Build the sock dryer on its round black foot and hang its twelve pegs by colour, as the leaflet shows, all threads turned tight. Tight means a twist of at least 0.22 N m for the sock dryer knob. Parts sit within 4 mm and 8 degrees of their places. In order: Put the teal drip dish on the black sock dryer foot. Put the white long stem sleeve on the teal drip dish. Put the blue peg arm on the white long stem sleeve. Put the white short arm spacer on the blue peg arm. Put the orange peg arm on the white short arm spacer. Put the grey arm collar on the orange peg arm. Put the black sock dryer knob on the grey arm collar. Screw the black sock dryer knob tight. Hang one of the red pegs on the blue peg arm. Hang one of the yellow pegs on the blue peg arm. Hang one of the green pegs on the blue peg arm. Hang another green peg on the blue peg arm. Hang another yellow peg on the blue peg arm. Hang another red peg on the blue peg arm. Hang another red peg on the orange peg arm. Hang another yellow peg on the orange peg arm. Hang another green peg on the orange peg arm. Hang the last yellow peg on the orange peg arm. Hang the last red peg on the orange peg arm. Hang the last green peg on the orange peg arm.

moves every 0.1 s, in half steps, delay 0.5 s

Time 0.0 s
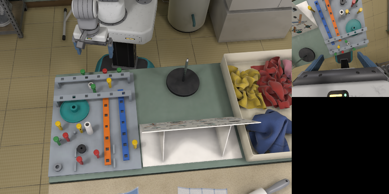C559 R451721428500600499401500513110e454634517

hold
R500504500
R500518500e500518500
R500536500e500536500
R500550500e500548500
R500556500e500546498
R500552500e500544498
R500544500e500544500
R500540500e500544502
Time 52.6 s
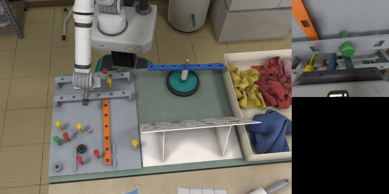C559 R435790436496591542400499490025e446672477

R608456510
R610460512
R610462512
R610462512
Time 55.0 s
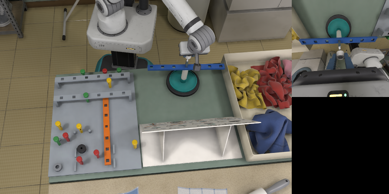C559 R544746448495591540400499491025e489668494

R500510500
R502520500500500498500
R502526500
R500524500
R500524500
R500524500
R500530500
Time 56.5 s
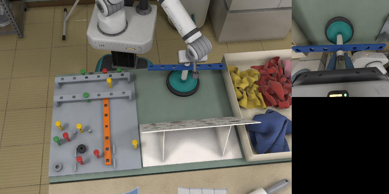C559 R544760448496591540400500491025e491670491

R500500500500500500512
hold
hold
hold
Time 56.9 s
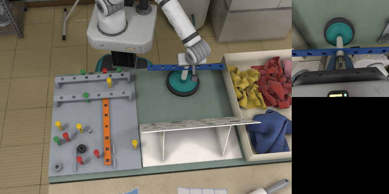C559 R544763448496591540400500491025e492671490

hold
hold
R500486494
R500470488
R500442478
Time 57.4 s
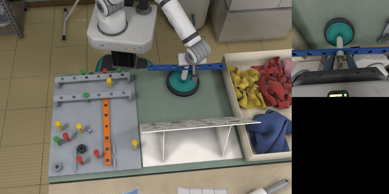C559 R544763448496591540400500491037e493671490

R494426470498500500504
R471432454494500500500
R443458443490500500500
R421496439490500498500
R413526443488500498500
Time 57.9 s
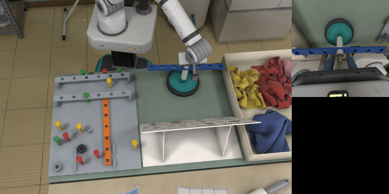C559 R544761447496591540400500491037e492671490

R409546447488500498500
R411552449488500500500
R411554449488500500500
R411552449486498500500
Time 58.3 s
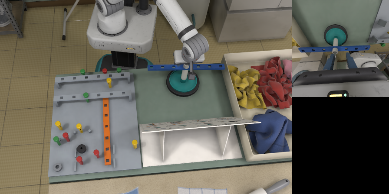C559 R536748437496593536400500491037e488670489

R409550449486498498500
R411548449486500498500
R411548447488500500500
R411546447488500500500
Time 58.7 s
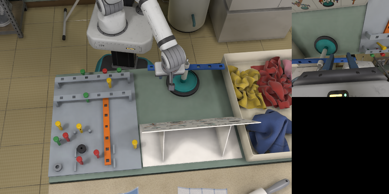C559 R520756427498596529400500491041e481668487

R409544445486500500500
R407540445486500498500
R407538445486500498500
R407536443488500500500
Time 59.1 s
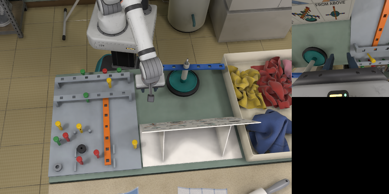C559 R500767415499598520400501490041e474669483

R409534443488500500500
R411534441488500500500
R419532447488500500500
R433526453490500500500
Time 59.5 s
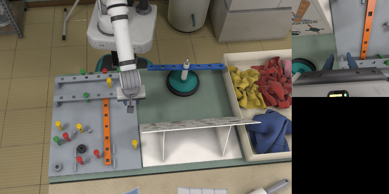C559 R484775406499599512400500490041e467671477

R462524471492500500500
R484524488496500500500
R498516500
hold
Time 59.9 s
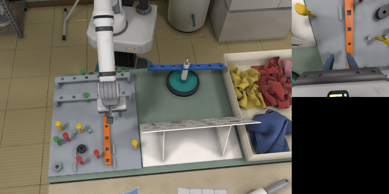C559 R463783393500600503400500490041e459676471

hold
hold
hold
R500508500
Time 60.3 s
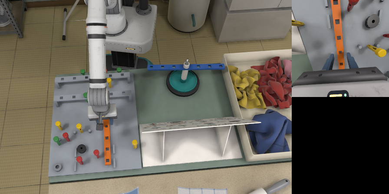C559 R455789388500600499401500490041e455680466

R500518498
R502530498
R502536498
R500530500
R500520500
R500510502
